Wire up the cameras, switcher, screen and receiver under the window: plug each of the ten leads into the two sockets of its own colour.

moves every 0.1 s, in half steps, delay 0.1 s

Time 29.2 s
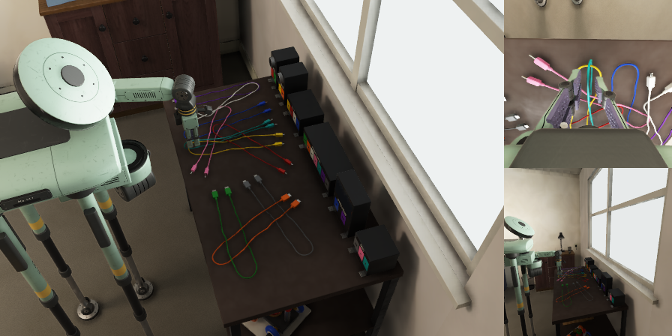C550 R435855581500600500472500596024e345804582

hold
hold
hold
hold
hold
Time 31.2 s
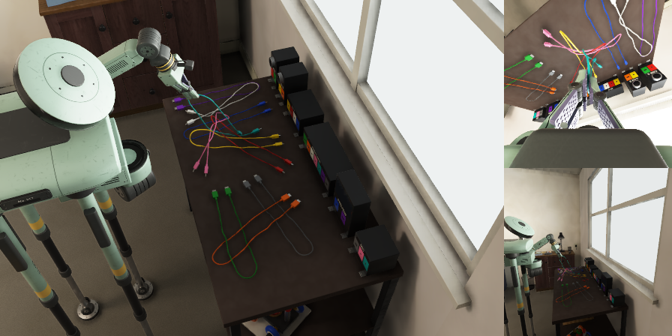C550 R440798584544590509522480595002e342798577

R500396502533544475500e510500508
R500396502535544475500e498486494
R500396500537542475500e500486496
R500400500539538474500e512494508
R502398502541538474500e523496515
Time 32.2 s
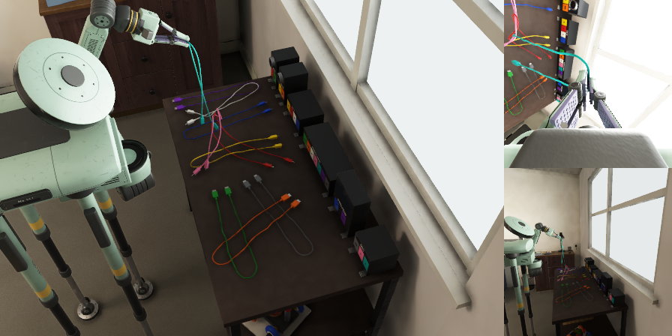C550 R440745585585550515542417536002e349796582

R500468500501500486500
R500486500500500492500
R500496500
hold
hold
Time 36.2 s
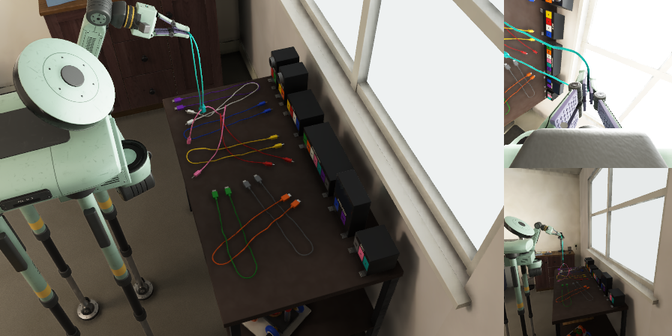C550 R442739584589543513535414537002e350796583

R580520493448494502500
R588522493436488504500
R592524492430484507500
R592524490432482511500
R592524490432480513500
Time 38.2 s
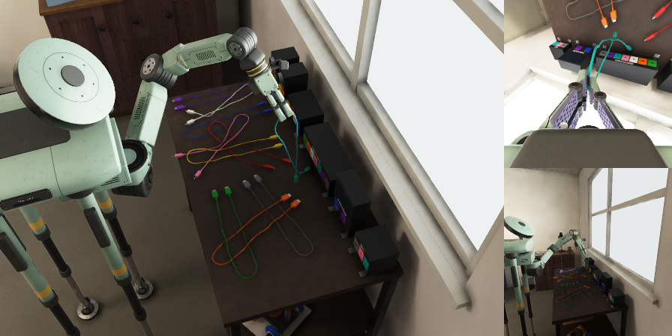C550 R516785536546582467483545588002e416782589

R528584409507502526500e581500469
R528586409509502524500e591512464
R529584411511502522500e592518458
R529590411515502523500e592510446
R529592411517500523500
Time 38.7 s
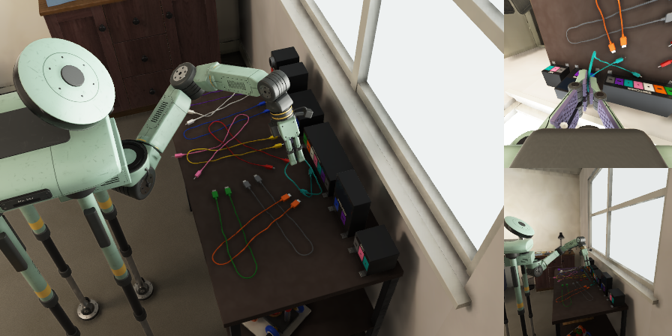C550 R524808512524593473476533591002e440785581

R527594415519500519500
R525596421519500517500
R525600423521500517500
R523600427521500515500
R523606429518500511500
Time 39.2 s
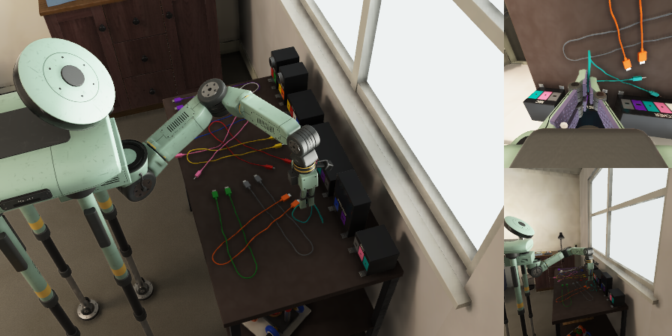C550 R531834490506599491471510595002e463786562

R521606433514500507500
R518592443508500504500
R514576453
R511552470
R505534480
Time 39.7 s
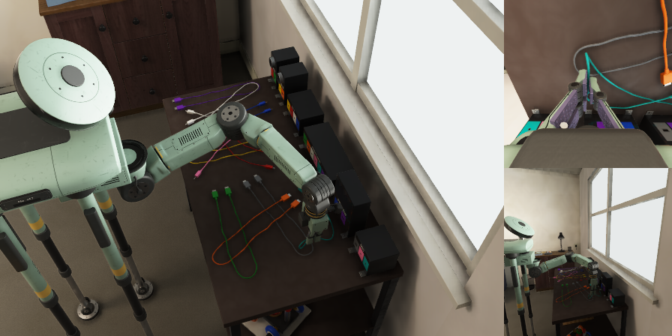C550 R536858475500600500471499596002e477795544

R502514492
R500504498
hold
hold
R494488508
R485470521
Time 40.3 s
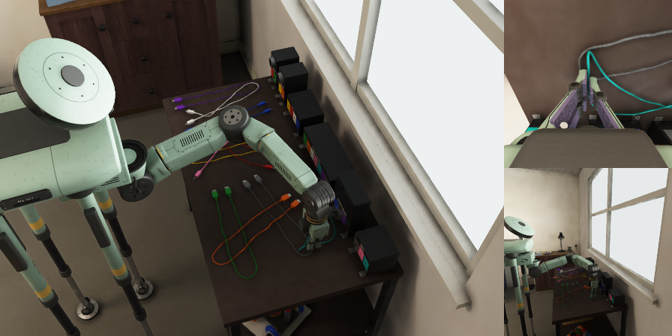C550 R536861473500600500471500596002e478797542

R472444541500504500500
R460424558498508500500
R453414568496518498500
R449410570492530494500e437476582
R445416572488536490500
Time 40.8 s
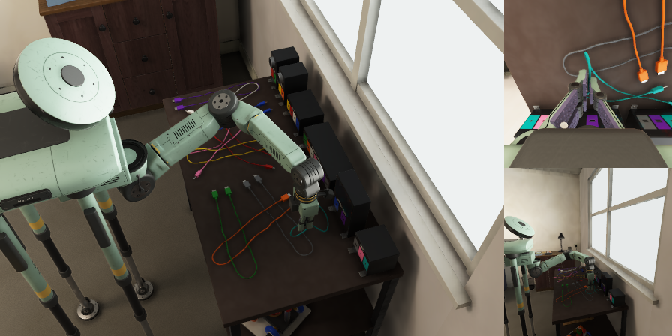C550 R528845484502600498478502597002e469789555

R441424576485536487500
R435432581489536486500
R431438583491538484500
R425448585495538484500
R421456587499538484500
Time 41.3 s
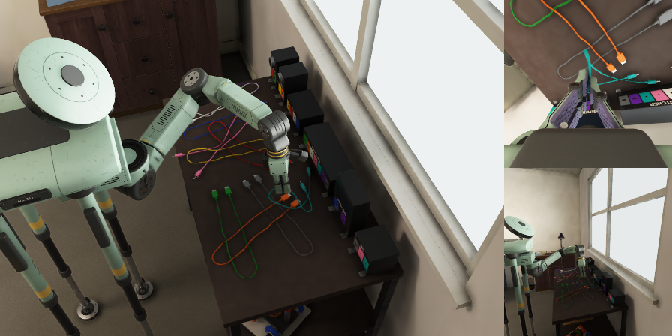C550 R511826505513598486512513598002e446789579

R419462587503538484500e404540560
R417470583505536486500
R413486569510536490500e397524540
R414506543514536495500e411502523
R438538488514532505500e470494505
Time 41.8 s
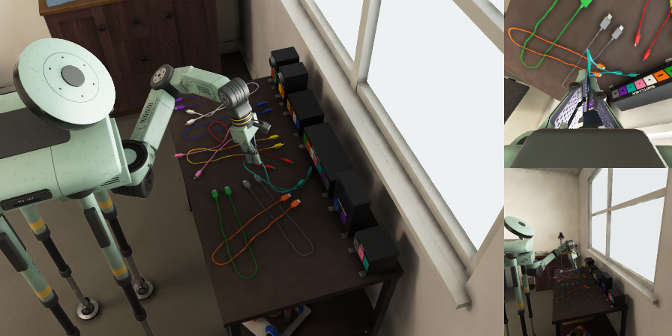C550 R489817526522596483546505589002e418797594

R462568437515528515500
R479582411515518519500
R480584405515508519500
R480580407513502518500e600482456
R480584405513500516500e610492446
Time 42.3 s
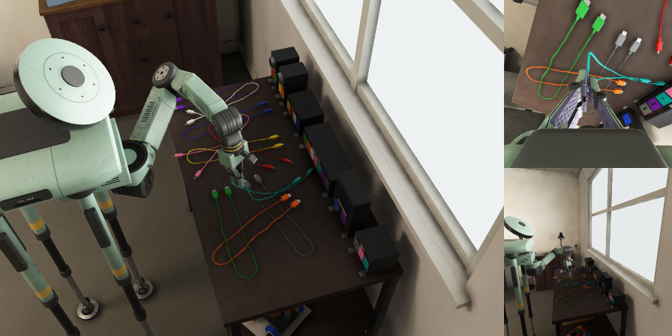C550 R478833512508599493562501578002e426792590

R480582407508500510500e600498444
R480580409504500504500e588500443
R481568421
R486556437
R490538456
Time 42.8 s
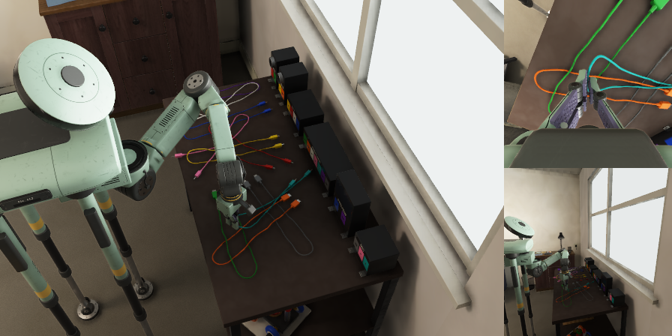C550 R473855488499600501562499578002e452791575

R495524474
R498510488
hold
hold
R500500500
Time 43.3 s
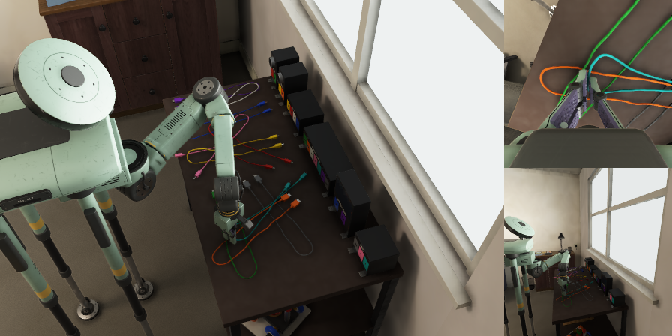C550 R472861481500600500562500578002e458792570

hold
R500500500500500500534
hold
hold
hold
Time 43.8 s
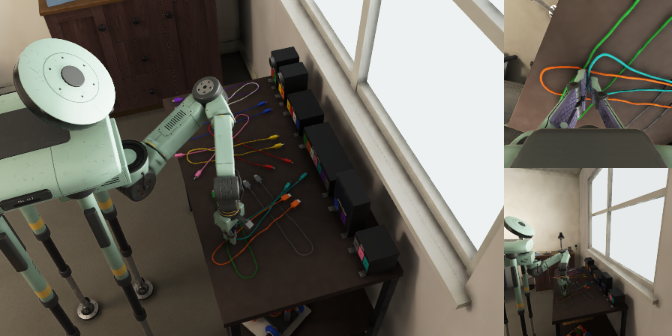C550 R472861481500600500562500578007e457792570

hold
hold
hold
hold
R500496500
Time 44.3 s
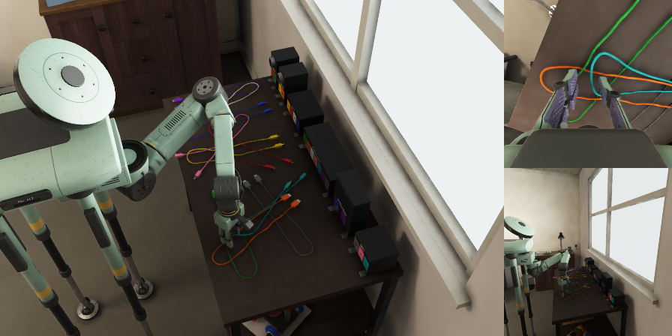C550 R472861481500600500562500578036e457792570

R500476500
R504452502500502500500
R515426513502508502500
R527416527502520504500
R548440546504542506500
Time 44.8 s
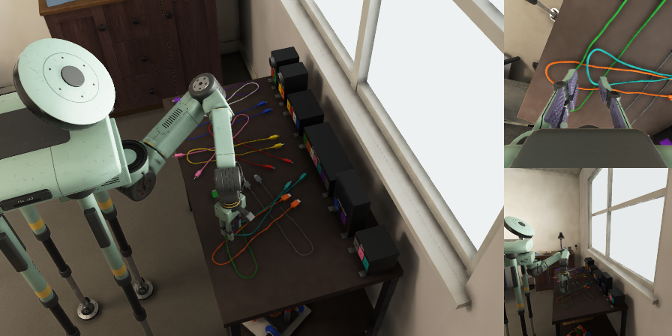C550 R474849483499600501566500575036e455789571

R560476560508558506508
R567496567512568506500
R565500568512568506500e496510508
R565502570512570504500e488496508
R563502570512568502500e488500510
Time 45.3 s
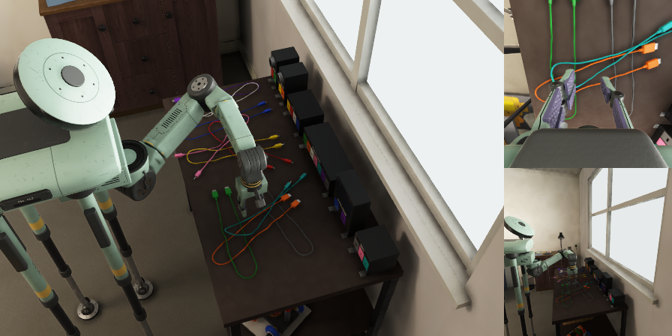C550 R489843499496600509595501530044e453793574

R563502574514570499500e480490513
R561502574514568497500e475484515
R561502580514570495500e473496519
R559504578512566496500
R559512574510554496500
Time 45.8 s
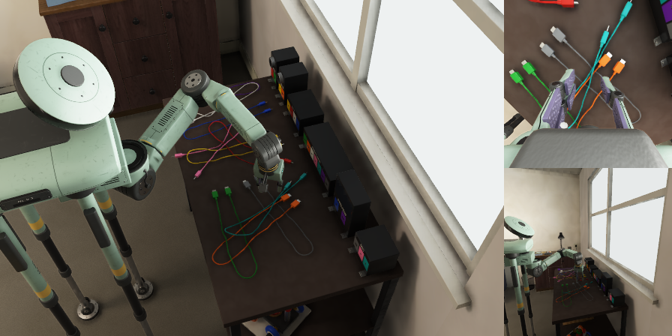C550 R505843519507598520595500468044e448791578

R555520568508542496500
R540524546504524496500
R523522523502510498500
R510514510
hold
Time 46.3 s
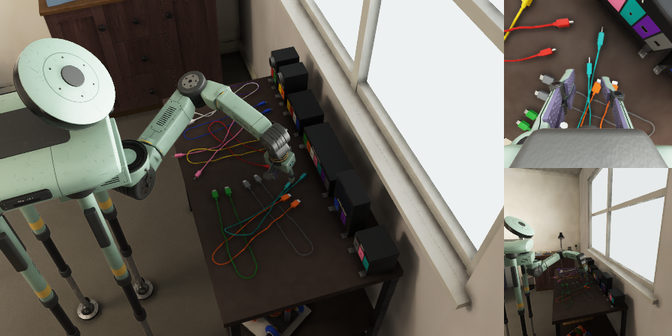C550 R516848532514597521583501444044e444796583

hold
hold
R500500500
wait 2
R500506502496500502476
R502516502490500506500
R504532504484500511500
